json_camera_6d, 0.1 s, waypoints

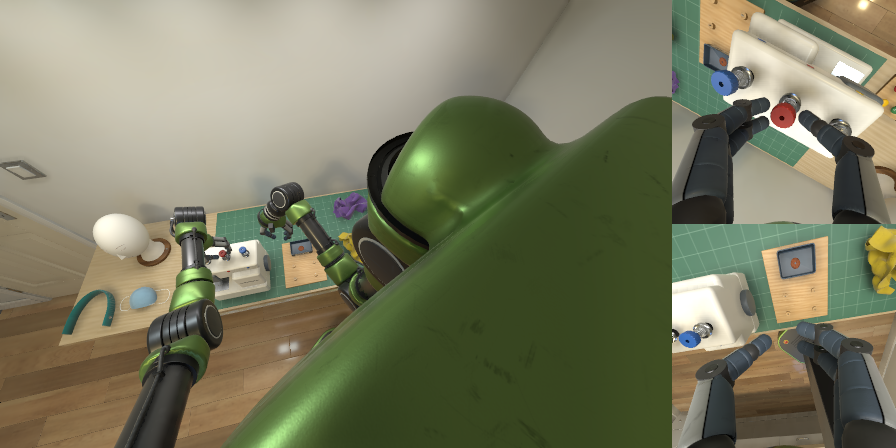R -213 44 843, 0 53 85, 99 -11 7, 27, tips 0 -22 145, 12 22 147, -12 22 146. L -440 111 859, 22 39 89, -83 56 -4, 31, tips 0 25 145, 12 -23 146, -12 -24 146. Base. Camera 1832, 0 -53 -85
{"right": {"position": [-0.213, 0.044, 0.843], "rotation": [-0.126, -0.844, 0.521, 0.992, -0.106, 0.068], "gripper": 0.027, "thumb": [0.000, -0.022, 0.145], "index": [0.012, 0.022, 0.147], "middle": [-0.012, 0.022, 0.146]}, "left": {"position": [-0.440, 0.111, 0.859], "rotation": [0.519, 0.729, -0.446, -0.826, 0.562, -0.044], "gripper": 0.031, "thumb": [0.000, 0.025, 0.145], "index": [0.012, -0.023, 0.146], "middle": [-0.012, -0.024, 0.146]}, "base": [0.000, 0.000, 0.000]}

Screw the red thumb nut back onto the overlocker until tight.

{"right": {"position": [-0.212, 0.043, 0.843], "rotation": [-0.126, -0.844, 0.522, 0.992, -0.106, 0.068], "gripper": 0.027, "thumb": [0.000, -0.022, 0.145], "index": [0.012, 0.022, 0.147], "middle": [-0.012, 0.022, 0.146]}, "left": {"position": [-0.440, 0.112, 0.858], "rotation": [0.803, 0.507, -0.313, -0.577, 0.793, -0.194], "gripper": 0.032, "thumb": [0.000, 0.025, 0.146], "index": [0.012, -0.024, 0.146], "middle": [-0.012, -0.024, 0.146]}, "base": [0.000, 0.000, 0.000]}
